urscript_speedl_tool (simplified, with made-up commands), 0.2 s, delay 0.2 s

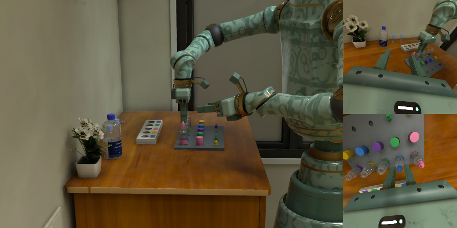R 38 424 1573, 1 100 0, -10 0 -99, 24. L 104 322 1322, -76 21 62, 63 1 77, 52. Base. Camera 520, -1 25 97, 100 2 0

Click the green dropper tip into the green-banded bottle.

right: speedl(in_tool([0.100, 0.000, -0.059, 0.00, 0.00, 0.00]), a=5)
right: rq_move(200)
left: speedl(in_tool([0.000, 0.000, 0.000, 0.00, 0.00, 0.00]), a=5)
left: rq_move(135)
set_base([0.000, 0.000, 0.00])
